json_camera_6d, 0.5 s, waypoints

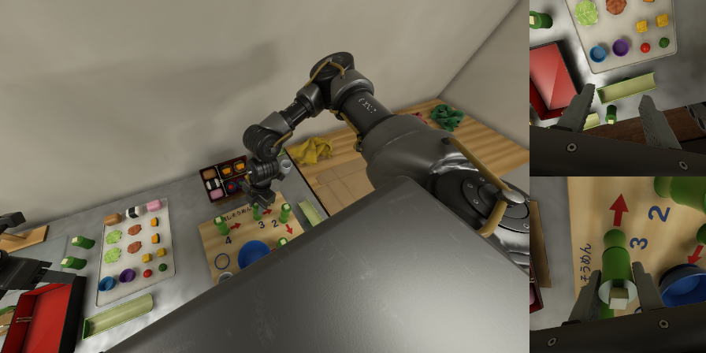R -32 115 652, -12 67 73, 73 56 -39, 35. L -475 226 399, 0 57 82, 99 8 -6, 54. Base. Camera 712, 0 -57 -82
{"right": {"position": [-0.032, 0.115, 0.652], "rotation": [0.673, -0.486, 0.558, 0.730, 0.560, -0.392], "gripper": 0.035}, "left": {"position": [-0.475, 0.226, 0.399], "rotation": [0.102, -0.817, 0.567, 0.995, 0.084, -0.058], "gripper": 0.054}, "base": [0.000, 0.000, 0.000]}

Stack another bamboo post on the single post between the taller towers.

{"right": {"position": [-0.032, 0.116, 0.655], "rotation": [0.672, -0.486, 0.558, 0.730, 0.561, -0.391], "gripper": 0.054}, "left": {"position": [-0.475, 0.226, 0.399], "rotation": [0.102, -0.817, 0.567, 0.995, 0.084, -0.058], "gripper": 0.054}, "base": [0.000, 0.000, 0.000]}
